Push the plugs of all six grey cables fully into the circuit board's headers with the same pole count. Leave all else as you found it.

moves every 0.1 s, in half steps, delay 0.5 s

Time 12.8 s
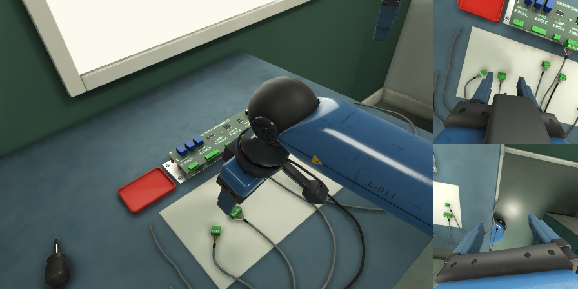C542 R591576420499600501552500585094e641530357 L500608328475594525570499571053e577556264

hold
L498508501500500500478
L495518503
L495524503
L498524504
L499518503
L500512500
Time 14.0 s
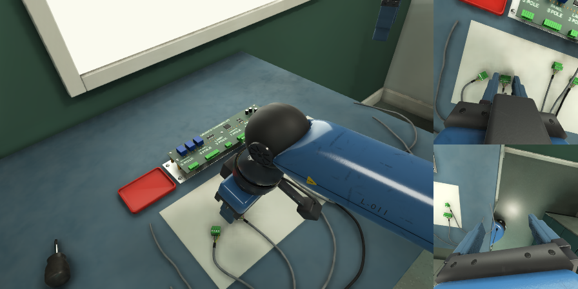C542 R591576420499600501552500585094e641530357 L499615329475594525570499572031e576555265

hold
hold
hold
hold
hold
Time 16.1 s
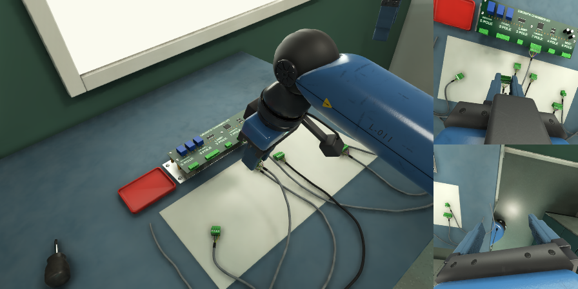C542 R591576419499600501552500585094e641530357 L512600351476594526574501567022e574554272

L533510567
L516522552502504499500
L499532534
L492530520
L490520514
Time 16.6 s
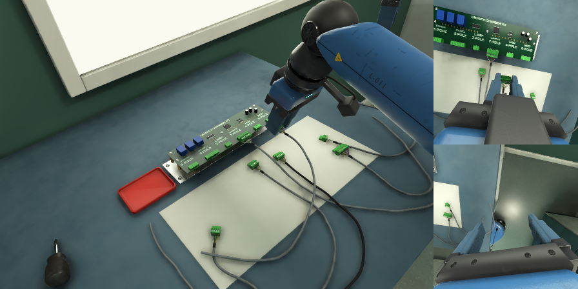C542 R591576419499600501552500585094e641530357 L525600373477594527578501563022e572551285

L493512507
L496504505500500500500
hold
hold
hold
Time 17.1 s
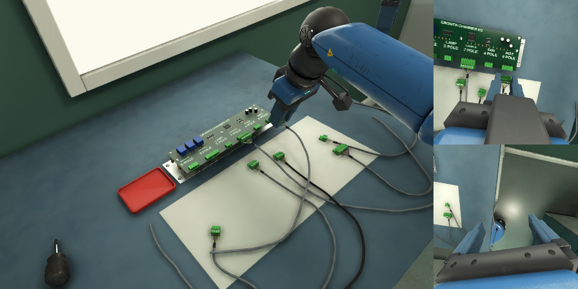C542 R591576419499600501552500585094e641530357 L526608383479594528579500561022e570548293

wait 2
L497500502
L496500505
L496498508
L496498508
L494500509501498502500
L489502512505498504500
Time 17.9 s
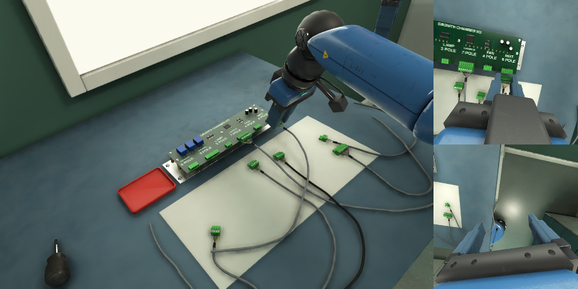C542 R591576419499600501552500585094e641530357 L526608383479594528579500561022e569547294

L487504516505500504500
L485504517505500504500
L485504517505500504500
R496504505 L485504517
hold
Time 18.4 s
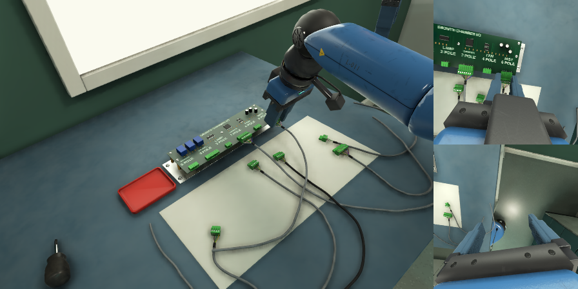C542 R591576419499600501552500585094e641530357 L524608385478593528579500562022e569546296

hold
hold
L494502506501500502500
L498500501499500498500
L502498499498500497500
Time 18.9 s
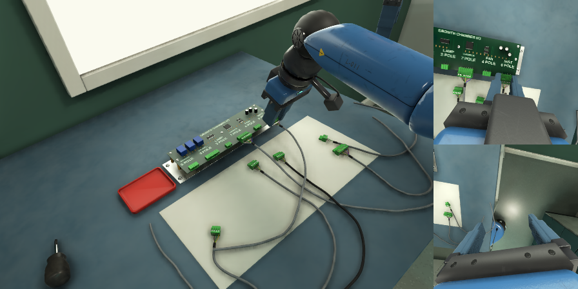C542 R591576419499600501552500585094e641530357 L524608386477593529579500562022e568546297

L502498496
L502498496500500500500
R502496499
R502498499
hold
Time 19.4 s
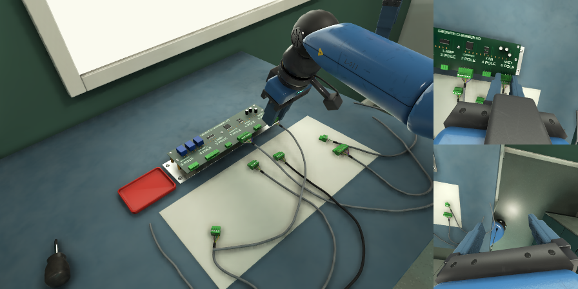C542 R591576420499600501552500585094e641530357 L524608386478594528579500562022e568546296

hold
hold
L501498497499500498510
hold
hold
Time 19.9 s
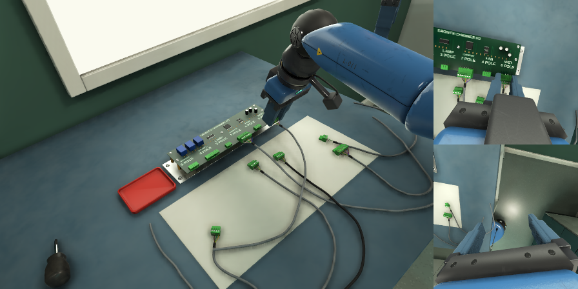C542 R591576420499600501552500585094e641530357 L524608386478593528579500562022e568546296

hold
L502492496
L504484495
L502476489
L497472481500500500517
L484478462501498502500
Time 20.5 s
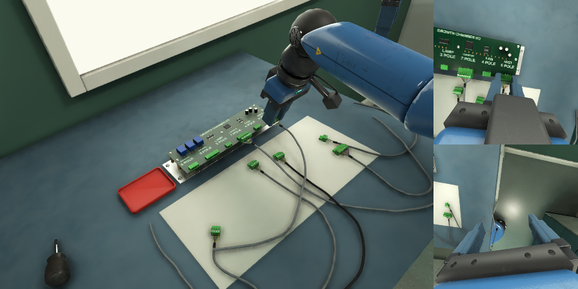C542 R591576420499600501552500585094e641530357 L524608386479594527579500562032e568546296

L472488441
L465494427501498502500
L463500424
L466508431500498500500
L472516444500496500500
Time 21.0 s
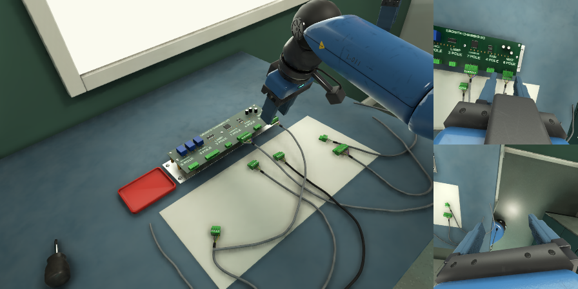C542 R591576420499600501552500585094e641530357 L523602382478594528579500562049e569548292

L479524459501498502500
L487528473
L492522484
L495514489
hold
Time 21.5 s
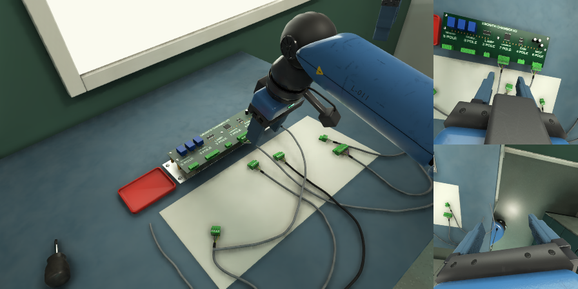C542 R591576419499600501552500585094e641530357 L514603363477593528577500563049e571552279

L499502498
hold
hold
hold
L500498500500498500476
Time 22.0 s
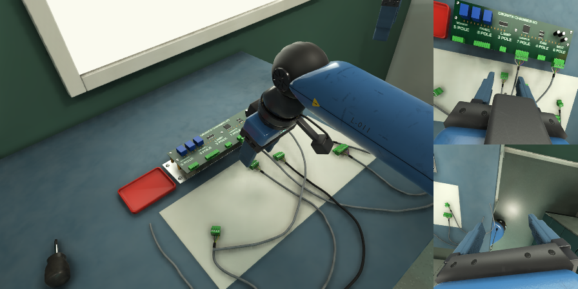C542 R591576420499600501552500585094e641530357 L511608357477593529577500564049e572553276

hold
hold
L502500499
hold
hold
hold
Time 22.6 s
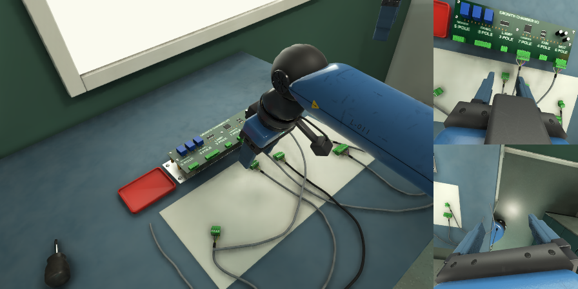C542 R591576420499600501552500585094e641530357 L511608357476593528576500564049e572553276

hold
L498504501
L497512502
L498520504
L498524504
L498522501
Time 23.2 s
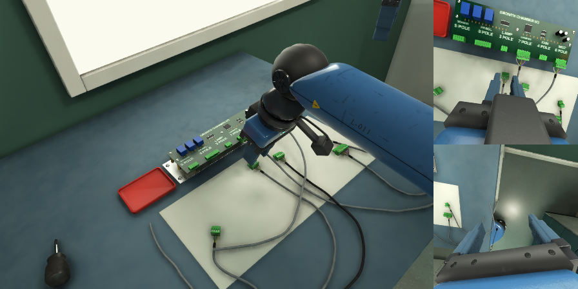C542 R591576420499600501552500585094e641530357 L511608357476593528577500564025e572553276

L500514500
L500508500
hold
hold
hold
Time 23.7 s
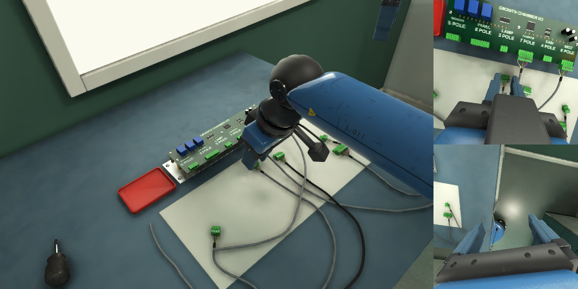C542 R591576420499600501552500585094e641530357 L510614358476593528577500564025e571553277

L500500500500500500475
hold
hold
hold
hold
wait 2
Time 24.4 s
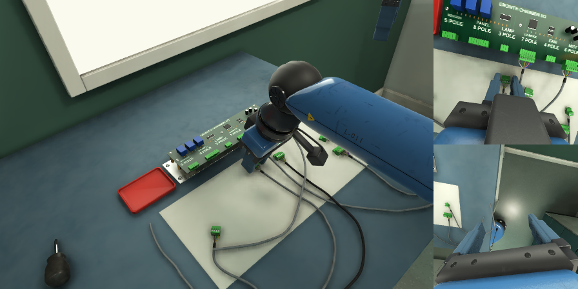C542 R591576420499600501552500585094e641530357 L510615358476593528577500564019e571553277

hold
L499488498
L496476498
L492462496
L488448493
L478448486500502500500
L464456479
L445472469
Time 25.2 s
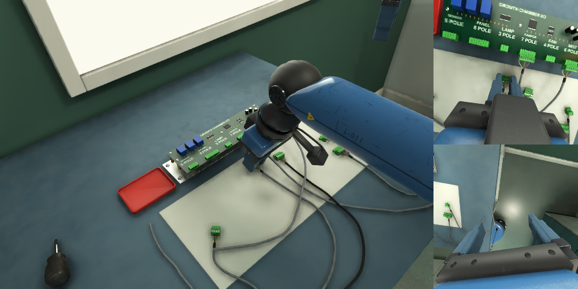C542 R591576420499600501552500585094e641530357 L510612358476593528577500564018e571553277

L431486462500502500500
L425498461
L433508468498502501500
L448520487
L465530502500500500500
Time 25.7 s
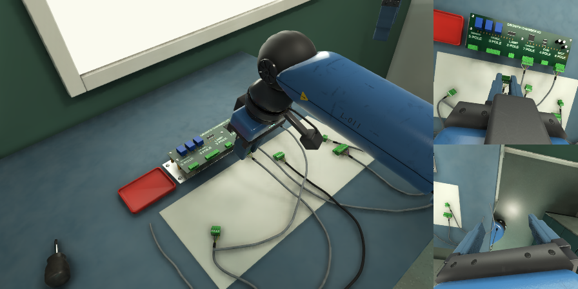C542 R591576420499600501552500585094e641530357 L503601354476593529577500564018e568552277

L479530512
L487522513
L494512509
L496504505
hold
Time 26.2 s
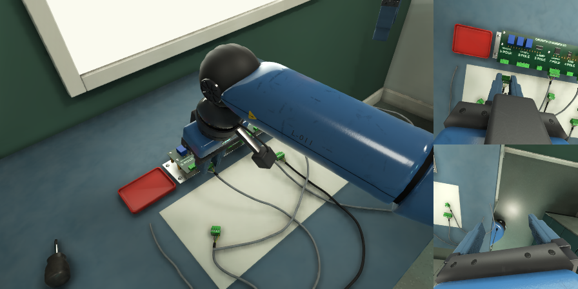C542 R591576419499600501552500585094e641530357 L485603347477593529578500562018e559550279

hold
hold
hold
hold
L498500501
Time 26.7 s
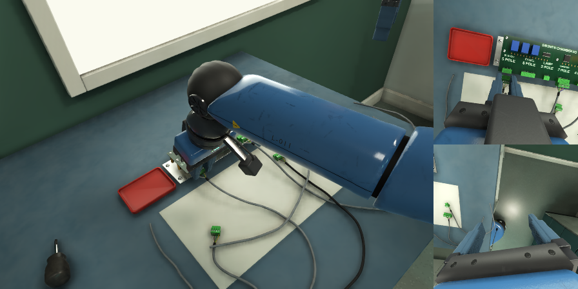C542 R591576419499600501552500585094e641530357 L483608349477593529578500562018e557548281

L496500505499502498500
L494498506
L494498506500500500500
L493500507501500502500
L491502511504500502500
L490502514505500504500
L487504516506500506500
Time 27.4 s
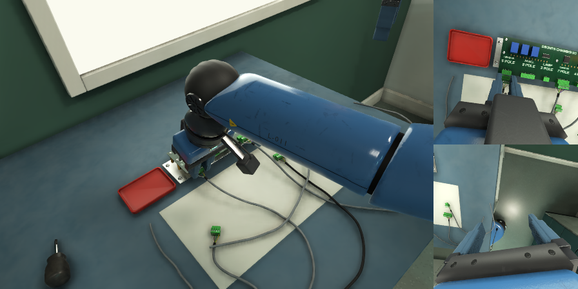C542 R591576420499600501552500585094e641530357 L482608350478593529579500562018e556548282

R497502502 L487504516
L487504516
hold
hold
hold
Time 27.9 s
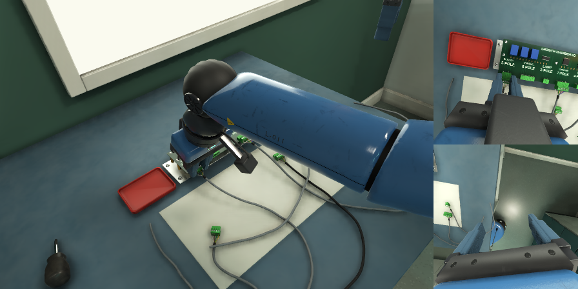C542 R592575419499600501552500585094e641530357 L481608351477592530579500562018e555547283

L494502506500500500500
L498500501499500498500
L502498499499500498500
L503498498
R502498499 L503498498500500500500
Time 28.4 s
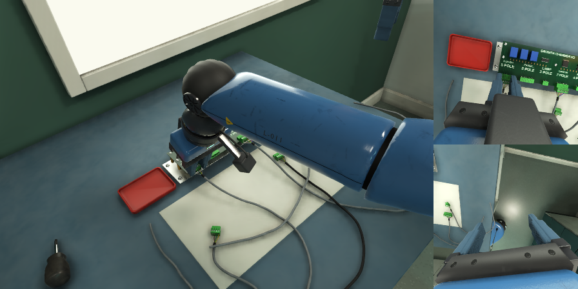C542 R592576419499600501552500585094e641530357 L481608352477593530579500562018e555547283

hold
hold
hold
L502498499499500498510
hold
